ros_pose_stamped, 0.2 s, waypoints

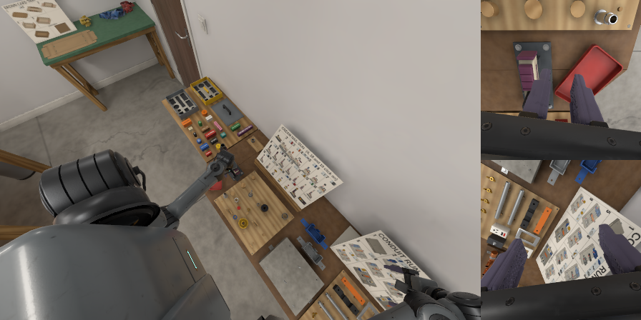R 511 -392 389, 0 0 -100, 74 67 0, 94. L 318 336 167, 0 0 -100, -99 16 0, 28. Base. Camera 195 48 1054, 24 33 -91, 81 -59 0
right_pose: {position: {x: 0.5106, y: -0.3918, z: 0.3892}, orientation: {x: -0.405, y: -0.914, z: -0.002, w: 0.000}}
right_gripper: {position: 0.0940}
left_pose: {position: {x: 0.3184, y: 0.3365, z: 0.1673}, orientation: {x: 0.647, y: -0.762, z: -0.003, w: 0.000}}
left_gripper: {position: 0.0283}
base: {forward: 0.0000, left: 0.0000, turn_left: 0.000}

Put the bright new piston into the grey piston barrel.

right_pose: {position: {x: 0.5107, y: -0.3916, z: 0.3892}, orientation: {x: -0.405, y: -0.914, z: -0.002, w: 0.000}}
left_pose: {position: {x: 0.3353, y: 0.2897, z: 0.1693}, orientation: {x: 0.664, y: -0.748, z: -0.001, w: -0.001}}
base: {forward: -0.0001, left: 0.0001, turn_left: 0.000}
